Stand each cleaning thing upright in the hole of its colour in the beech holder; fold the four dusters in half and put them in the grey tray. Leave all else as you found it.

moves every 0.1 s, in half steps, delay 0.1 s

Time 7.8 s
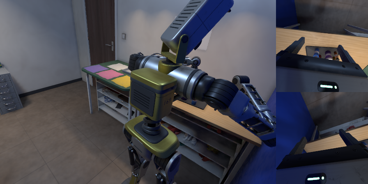C527 R640618424500600500432500573110e642592357 L602611488500600500432500573110e534566511

hold
B503500502
B511500508
B523500516
B535501523
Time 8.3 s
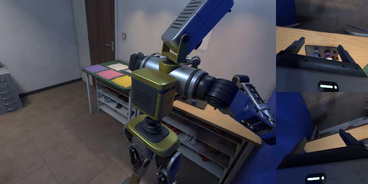C527 R643617429500600500430500571110e646592363 L603611492500600500430500571110e535566514

R502502504 B545501530
L501502503 B552502536
B558502540
B563502543
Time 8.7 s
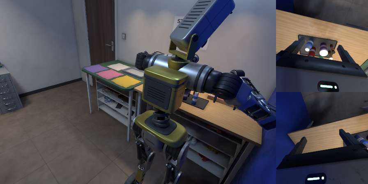C527 R654618457500600500423500563110e664592392 L608611516500600500423500564110e538566530

L499500502 B565503545
B565503545
B563503543
B559502541
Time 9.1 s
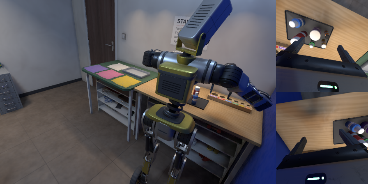C527 R664618495500600500415500552110e683592431 L610611546500600500415500552110e539566551

B553502537
B545501531
B536501525
B526501518
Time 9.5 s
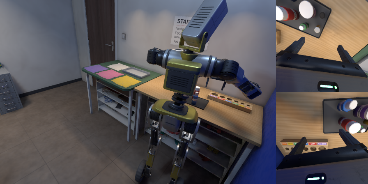C527 R668618522500600500410500544110e693592461 L609612568500600500410500544110e538566566

L502500497 B515500511
hold
hold
hold
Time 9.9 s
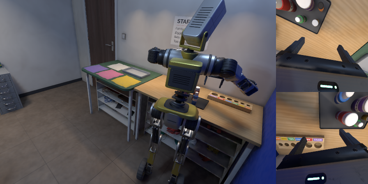C527 R668618527500600500409500542110e695592466 L609611572500600500409500542110e538566568

R500500500 L499500502
hold
hold
hold
R494500498 L481492506501498498500
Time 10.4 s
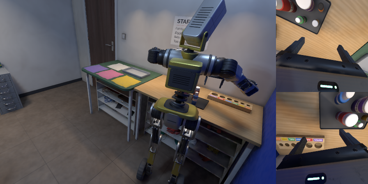C527 R668618527500600500409500542110e695592466 L609611572500600500409500542110e538566568

R486500495500500500493e504492501 L461482515503494499500
R476500493e509484501 L440472524506490499500
R472500491500500500493e511482502 L428468528506490499500
R471500490e508486503 L421466531506490499500
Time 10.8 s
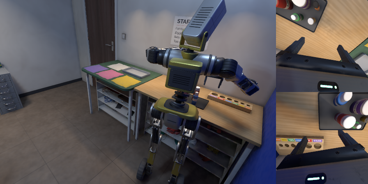C527 R665618526500600500409500542099e696589466 L599607576501600503407500537110e526564569

R471498490500498500495e508482506 L421466531506488499500
R470498491e507480507 L421464531507488497500
R471500490500500500496e507482507 L419468530507488497500
R471500490e506482509 L418468529506488499500
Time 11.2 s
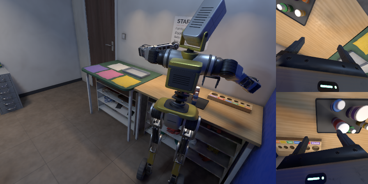C527 R658618524500600500409500541090e698585468 L582599583503600508404500529110e509560566

R472500491500500500495e505482511 L418470529507488500500
R471500492499498502500e504480512 L419470530507490500500
R470500491499498502496e504482512 L418472529507488500500
R471500490e503482514 L416474527506488499500
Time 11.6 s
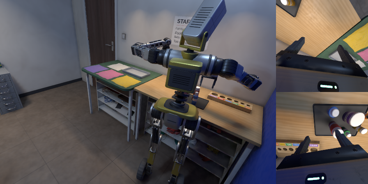C527 R652618522500600500409500540081e699581471 L564593589502599513402499521110e495557559

R471500490500500500495e502482516 L416474527506488499500
R470500491e502478518 L416474527507488500500
R470500491500498500495e499482519 L416476527507488500500
R471500490e496494517 L414478526507488500500
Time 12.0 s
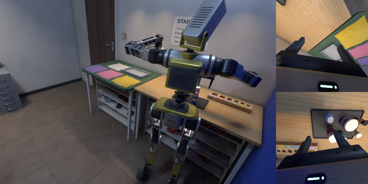C527 R645618520500600500408500540071e699577474 L545587595502598519401500512110e483555551

R471500490500498500497e493500517 L414480526507488500500
R472504491e495496518 L414480526507488500500
R471508492e496488519 L413480525507488500500
R476516493 L413482525507488500500
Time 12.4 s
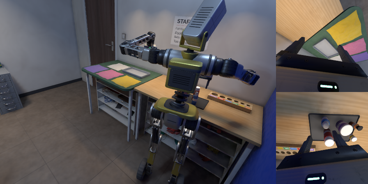C527 R639618517500600500408500539068e697576479 L527583601500597524400500503110e475553542

R480520494 L415482525507490500500
R485522494 L422484522507490500500
R489520498 L432486519507490500500
R492516497 L449490514504492501500
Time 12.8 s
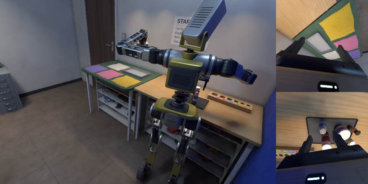C527 R635623516500600500408500539068e696578480 L509579607499596529400500494110e470552536

R497512498 L466492511503496502500
R498506499 L482496505502498501500
hold
hold
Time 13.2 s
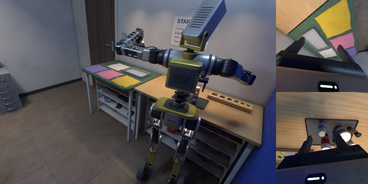C527 R634625516500600500408500539068e696579480 L502577608497595531400500492110e469552534

hold
hold
R500512500
R500526500
R502540501
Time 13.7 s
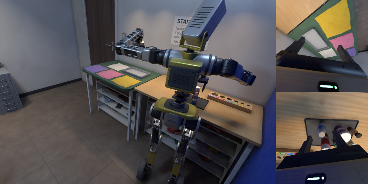C527 R634627516500600500408500539068e695580479 L502577608497595531400500492110e469552534

R502548501
R500550500
R500550500
R499546502502500501500
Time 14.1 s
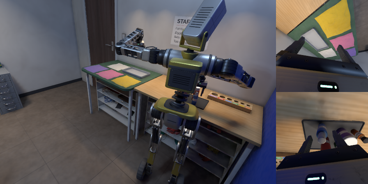C527 R634638516500600500408500539068e694585477 L502577608497595531400500492110e469552534

R499538502
R500528500
R502520501
R500512500
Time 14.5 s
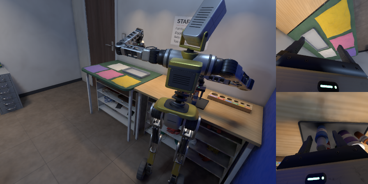C527 R634645516500600500408500539068e694588475 L502577608497595531400500492110e469552534

hold
hold
R500498500500500500496
hold
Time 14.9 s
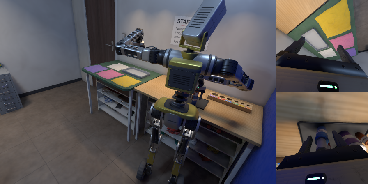C527 R634645516500600500408500539064e694588475 L502577608497595531400500492110e469552534

R500500500500500500496
R500500500
R500500500500500500496
hold
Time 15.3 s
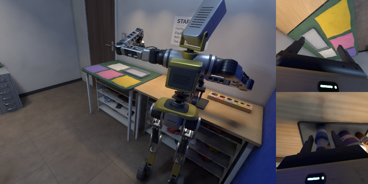C527 R634645516500600500408500539056e694588475 L502577608497595531400500492110e469552534

R500500500500500500496
hold
R500500500500500500496
hold
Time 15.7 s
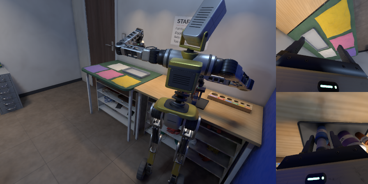C527 R634645516500600500408500539048e694588475 L502577608497595531400500492110e469552534

R500500500500500500496
hold
R500500500500500500496
hold
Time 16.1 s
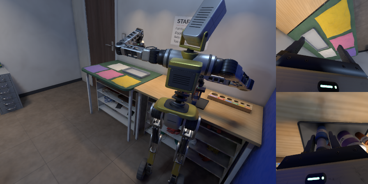C527 R634645516500600500408500539040e694588475 L502577608497595531400500492110e469552534

R500500500500500500496
hold
R500500500500500500496
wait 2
R501478498
R504454498
R517432497
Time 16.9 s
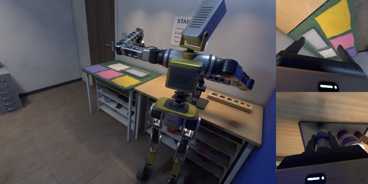C527 R634641516500600501408500539040e694586476 L502577608497595531400500492110e469552534

R531424494e526454491
R556442492
R579468494
R591486494
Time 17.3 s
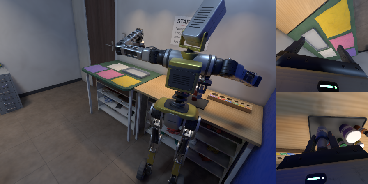C527 R646628515500600500408500539040e701577468 L502577608497595531400500492110e469552534

R593492495
R593494498498500499500
R594496504
R593498510
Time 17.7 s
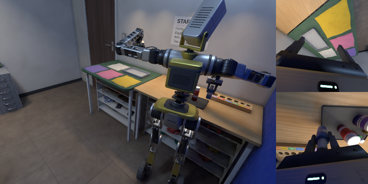C527 R666627514500600500408500539040e706570454 L502577608497595531400500492110e469552534

R592498514
R590498520
R590498528
R588500531
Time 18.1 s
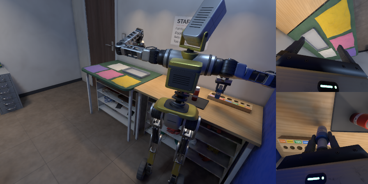C527 R687627518500600500408500539040e706568449 L502577608497595531400500492110e469552534

R587500533
R587500535e500494522
R587500535
R586502534
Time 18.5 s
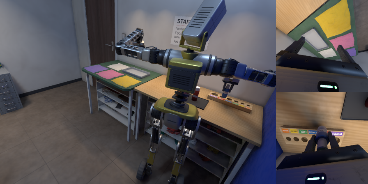C527 R706627526500600500408500539040e706567454 L502577608497595531400500492110e469552534

R583504535
R570514528
R553528522
R530536513
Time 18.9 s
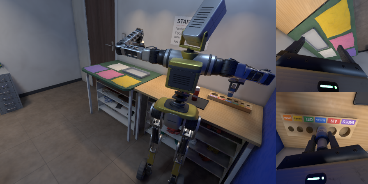C527 R722630532500600500408500539040e705569462 L502577608497595531400500492110e469552534

R509532504500500500500
R499518502
hold
R500500500
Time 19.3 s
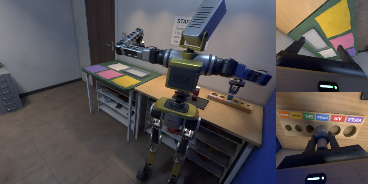C527 R723635532500600500408500539040e704571464 L502577608497595531400500492110e469552534

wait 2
R502502501
R505506503
R503508502
R502510501501500498500
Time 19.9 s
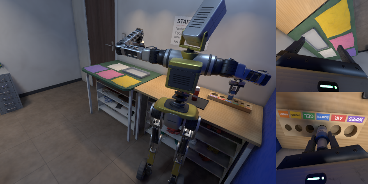C527 R724636533500600500408500539040e704571464 L502577608497595531400500492110e469552534

R500510500
R500510500
R500510500
R500510500
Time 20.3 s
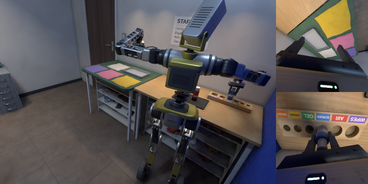C527 R724639533500600500408500539040e703572464 L502577608497595531400500492110e469552534

R500510500
R500510500
R500510500
R500510500
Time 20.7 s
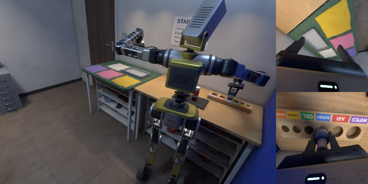C527 R724641533500600500408500539040e703573465 L502577608497595531400500492110e469552534

R500510500
R500510500
R500510500
R500510500
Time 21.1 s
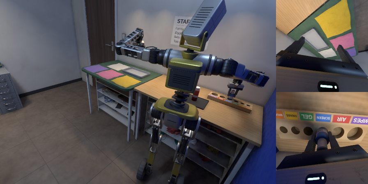C527 R724644533500600500408500539040e703574465 L502577608497595531400500492110e469552534

R500510500
R500510500
hold
R500500500
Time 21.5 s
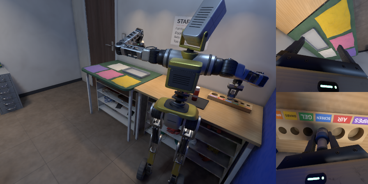C527 R724644533500600501408500539040e702575465 L502577608498595531400500492110e469552534

hold
hold
hold
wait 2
R498500499500500500518
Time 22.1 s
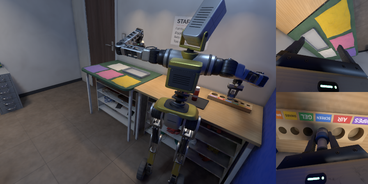C527 R724644533500600500408500539040e703575465 L502577608497595531400500492110e469552534

hold
hold
hold
R500494500
R500470500
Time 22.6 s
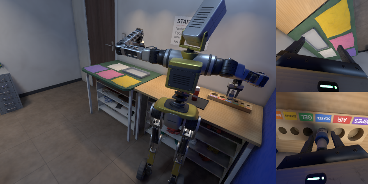C527 R724644533500600500408500539058e703574465 L502577608497595531400500492110e469552534

R500446500
R500434500
R500434500
R502434501
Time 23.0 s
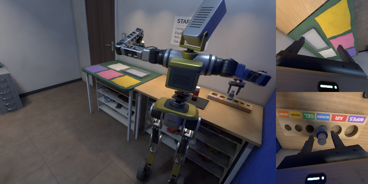C527 R723633533500600500408500539058e704570463 L502577608497595531400500492110e469552534

R502442501
R500466500
hold
R500500500
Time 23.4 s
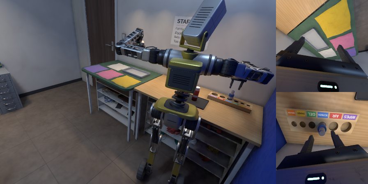C527 R724623533500600500408500539058e705567463 L502577608497595531400500492110e469552534

hold
R494500501500498500500
R477498501500494500500
R454498500500488500503
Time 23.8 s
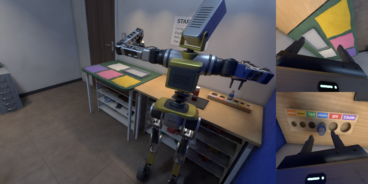C527 R722623533500600500407500537058e705567462 L502577608497595531400500492110e469552534

R432496500500480500500
R418492500499476502500e502496494
R411492500499476502500e501496498
R410492501500474500503e499500504
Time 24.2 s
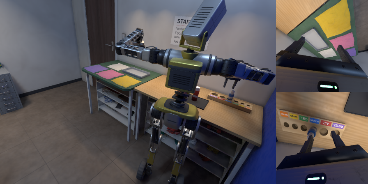C527 R705621533500600500402500522061e705567461 L502577608497595531400500492110e469552534

R410494501500474500500
R410492501499474502500
R410494501499474502500
R410494501499476502504
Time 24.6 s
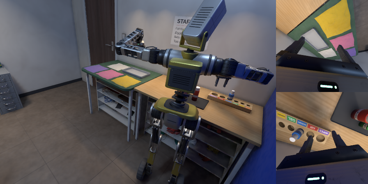C527 R685620533500600500400500502064e704568464 L502577608497595531400500492110e469552534

R410494501499476502500
R411492502500474500500
R411492502500474500500
R410492501499474502503e483502546
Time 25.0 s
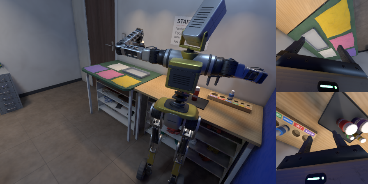C527 R665618534500600500402500483068e702571472 L502577608497595531400500492110e469552534

R411494500499474502500
R414498502502476501500
R422516500502480501500
R437540500500482500500
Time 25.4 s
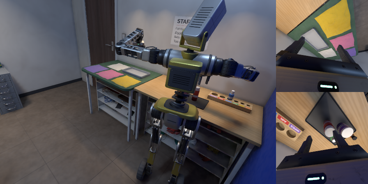C527 R646619534500600500406500465071e696572483 L502577608497595531400500492110e469552534

R466566501
R490582500
R500580500
R500568500
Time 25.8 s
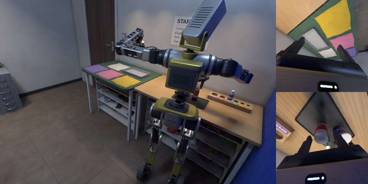C527 R642635534500600500408500461071e693580484 L502577608497595531400500492110e469552534

R500550500
R500534500
R500516500
hold
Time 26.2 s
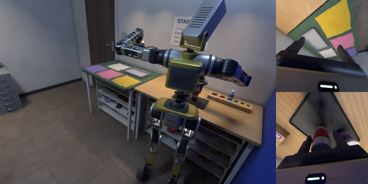C527 R642643534500600500408500461071e692583483 L502577608497595531400500492110e469552534

hold
R501500498500500500496
hold
R500500500500500500496
hold
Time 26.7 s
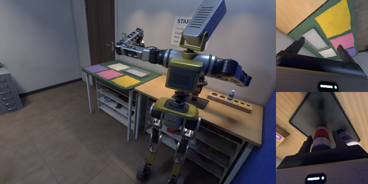C527 R642643534500600500408500461064e692583483 L502577608497595531400500492110e469552534

R500500500500500500496
hold
R500500500500500500496
hold
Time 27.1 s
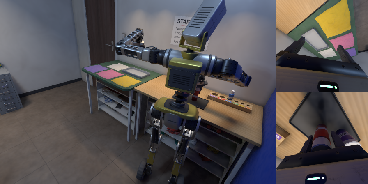C527 R642643534500600500408500461056e692583483 L502577608497595531400500492110e469552534

R500500500500500500496
hold
R500500500500500500496
hold
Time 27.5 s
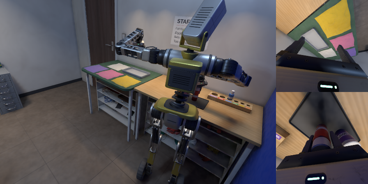C527 R642643534500600500408500461048e692583483 L502577608497595531400500492110e469552534

R500500500499500502496
hold
R500500500500500500496
hold
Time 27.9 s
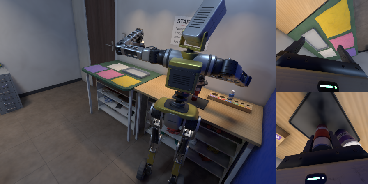C527 R642643534499600500408499461047e692583482 L502577608497595531400500492110e469552534

hold
R500478500
R502454501
R508430503e513464506
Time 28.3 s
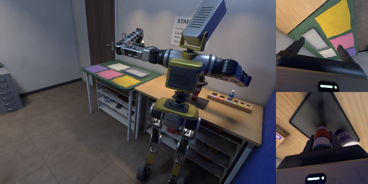C527 R642640534500600500408500461047e693582483 L502577608497595531400500492110e469552534

R519422504e515458503
R549442507e524462482
R576472509
R591490511
